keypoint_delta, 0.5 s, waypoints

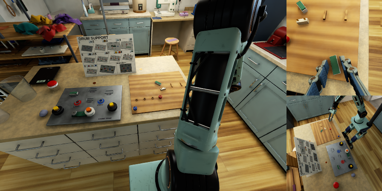R 301 570 479, -23 88 41, 87 0 50, 34. Base. Camera 611, 0 74 67, 100 0 0

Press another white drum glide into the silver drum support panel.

R500500500521500512478500488
